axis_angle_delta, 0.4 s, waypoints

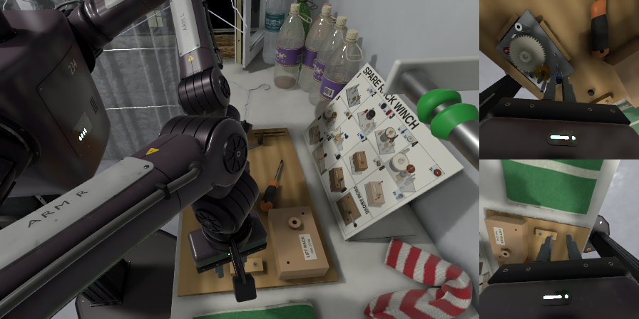R 410 -270 154, 0 0 -100, -96 -27 0, 28. L 414 -47 90, 0 0 -100, 72 -70 0, 12. Base. Camera 411 -460 626, 6 69 -72, 100 -9 0

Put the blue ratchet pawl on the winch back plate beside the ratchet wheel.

right position: 0.0 0.0 0.0; rotation: -0.97 0.23 -0.02 0.1
left position: 0.0 0.0 -0.4; gripper: 0.0
base: 0.0 0.0 0.0
